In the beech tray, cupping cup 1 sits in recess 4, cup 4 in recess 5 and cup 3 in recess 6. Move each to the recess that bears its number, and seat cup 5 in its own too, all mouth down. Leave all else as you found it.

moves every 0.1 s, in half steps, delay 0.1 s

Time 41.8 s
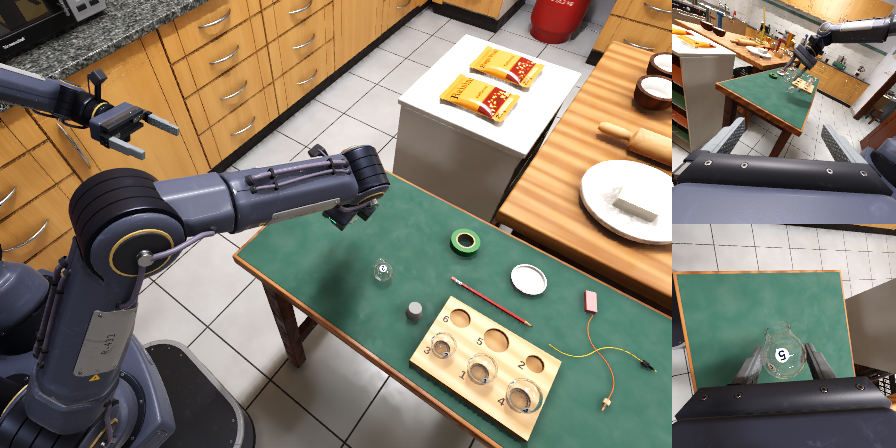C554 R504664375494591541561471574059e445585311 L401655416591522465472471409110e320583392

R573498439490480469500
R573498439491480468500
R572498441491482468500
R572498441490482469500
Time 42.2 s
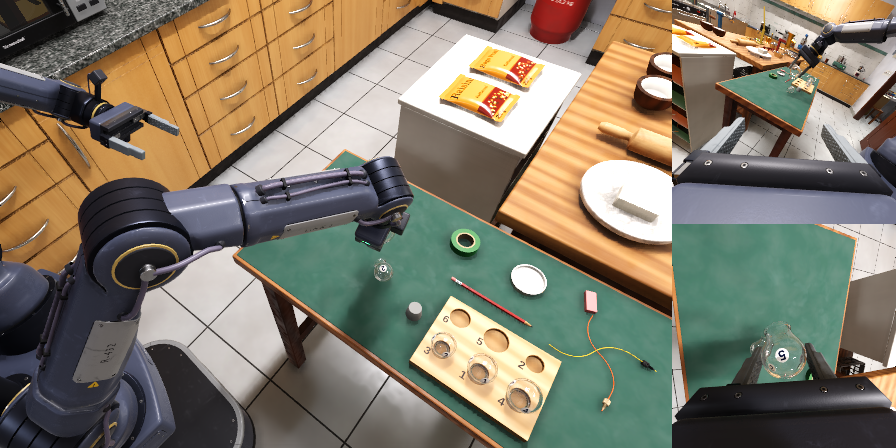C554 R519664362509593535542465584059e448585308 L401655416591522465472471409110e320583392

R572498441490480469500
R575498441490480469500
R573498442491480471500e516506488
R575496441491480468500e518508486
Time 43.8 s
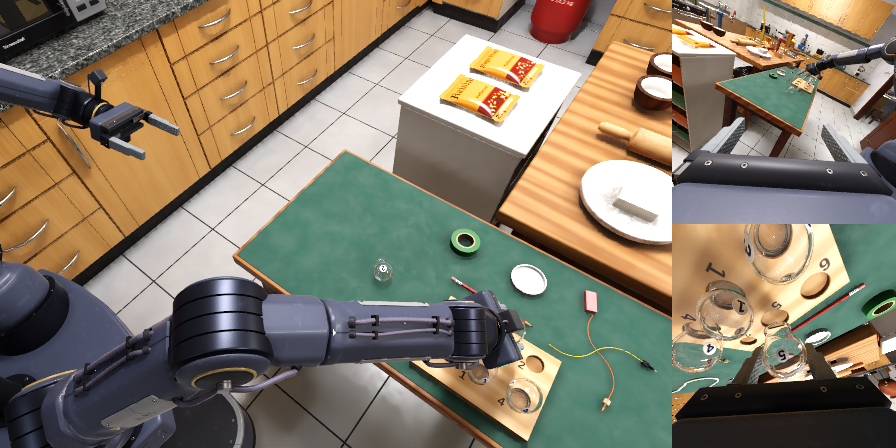C554 R573678320559574531473482595059e470599287 L401655416591522465472471408110e320583392

hold
hold
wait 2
R499504499499500501500
R499510499496500504500
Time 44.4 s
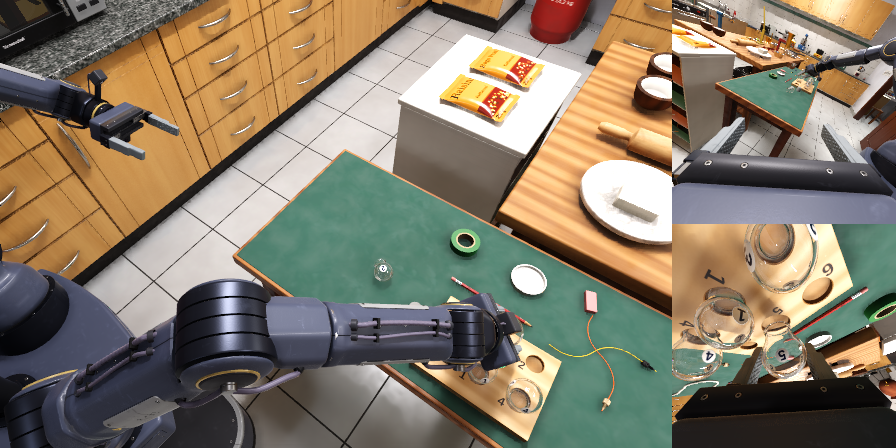C554 R573680320559575531473481595059e470600287 L401655416591522465472471408110e320583392

R499514501497500506500
R497512500497500506500
R499510499
R499508499
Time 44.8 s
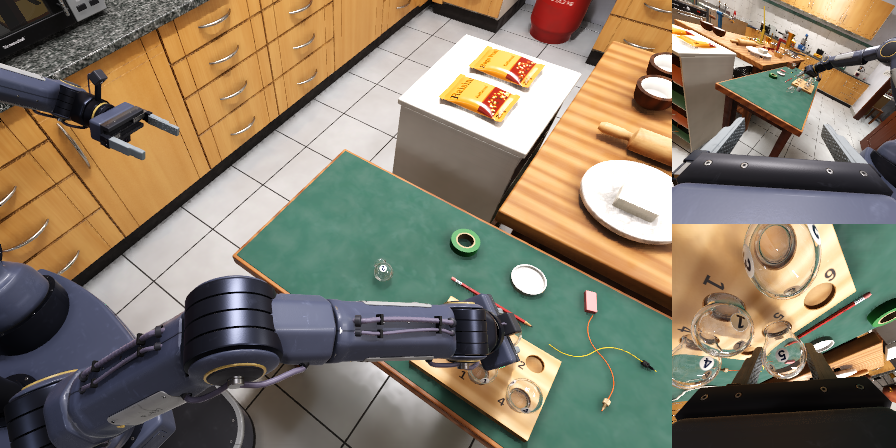C554 R573683320556577530474482595059e471601289 L401655416591522465472471408110e320583392

hold
hold
R499500499
hold
R499500499500500500515
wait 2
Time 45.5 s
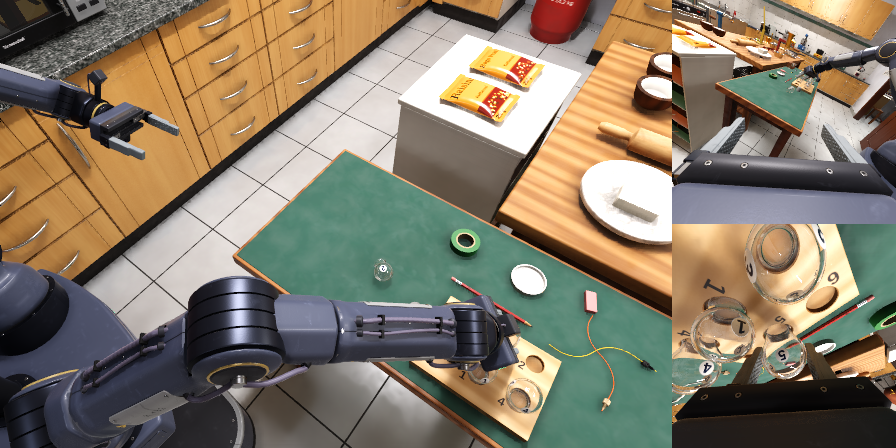C554 R573684321556577530474483595059e472602289 L401654416591522465472471408110e320583392

hold
hold
hold
R499494499
R494480495
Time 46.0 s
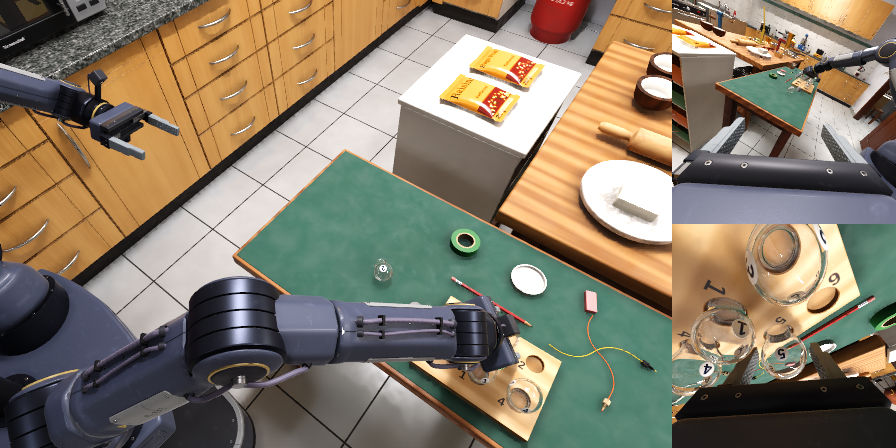C554 R573684320556578530474483595074e472602289 L401655416591522465472471408110e320583392

R488460489
R485440484
R483428480
R488426468
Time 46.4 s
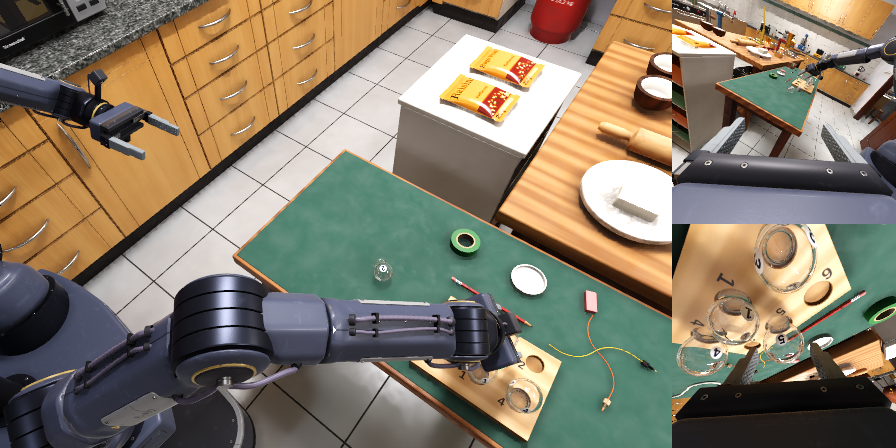C554 R571677319556578530474483595074e469598288 L401654416591522465472471408110e320583392

R493430459500500500536
R503436452
R508440446
R514444440
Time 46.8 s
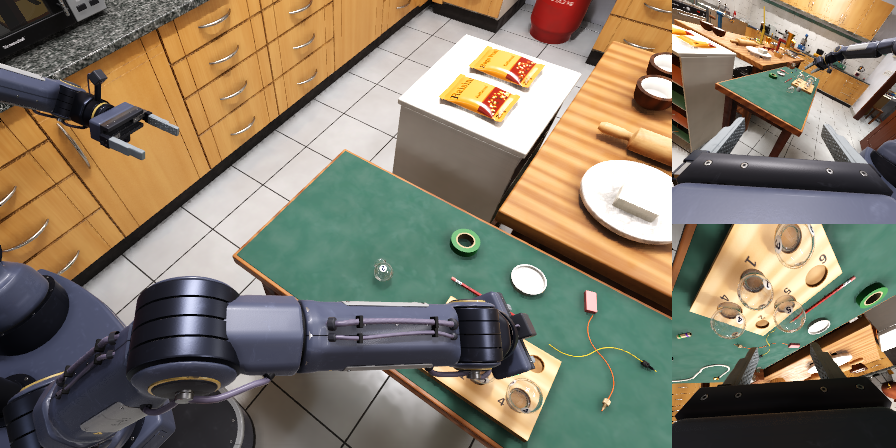C554 R570663311556577530474482595075e464591283 L401654416591522465472471409110e320583392

R516448440
R514460448
R512470460
R506482476
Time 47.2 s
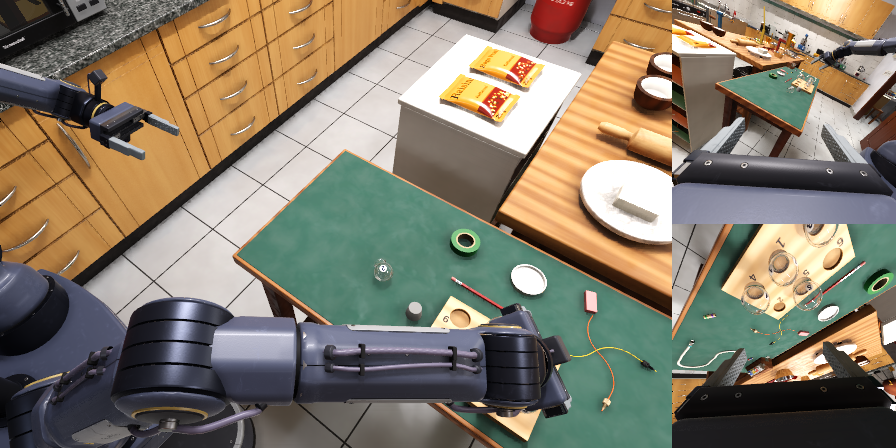C554 R573653299556578530474482595110e464591278 L401654416591522465472471408110e320583392

hold
hold
hold
hold
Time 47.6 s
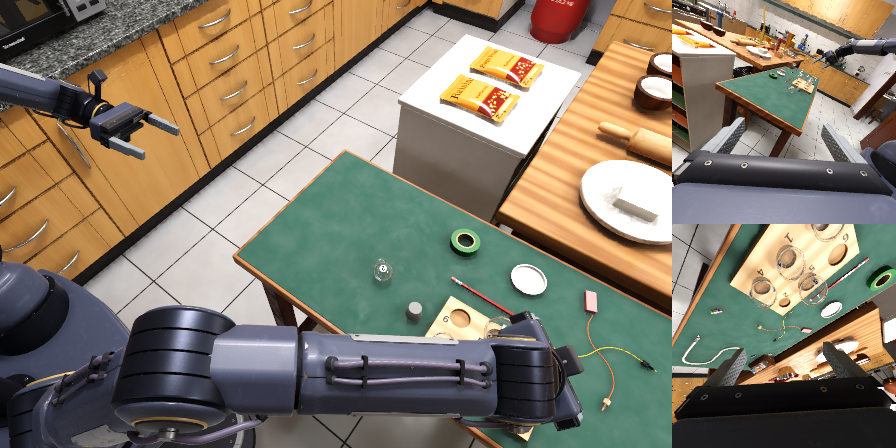C554 R574651296556578530474482595110e464591277 L401655416591522465472471408110e320583392

hold
hold
hold
hold
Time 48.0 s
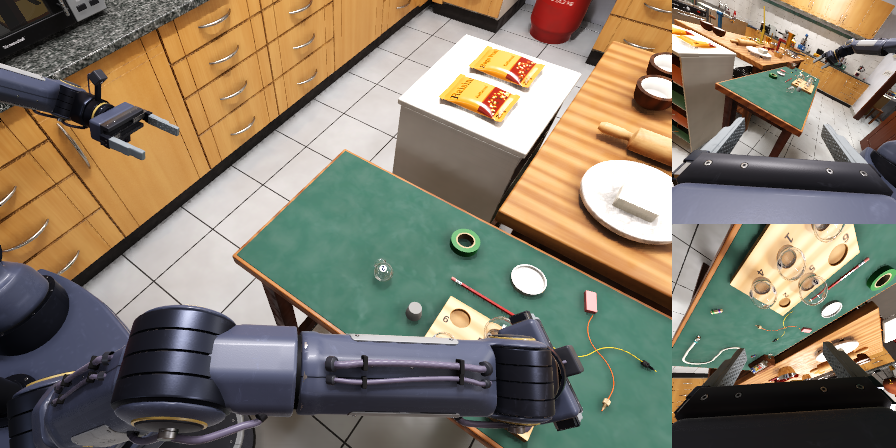C554 R574651296556578530474482595110e464591277 L401655416591522465472471408110e320583392

hold
hold
hold
hold
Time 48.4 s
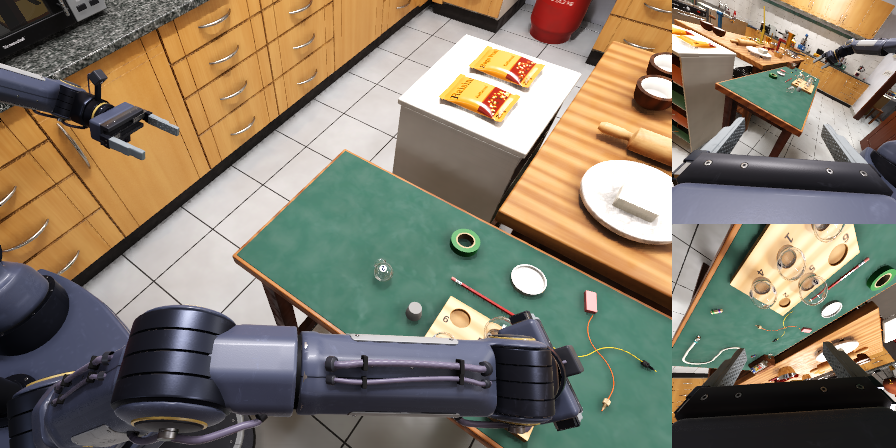C554 R574651296556578530474482595110e464591277 L401654416591522465472471408110e320583392

done
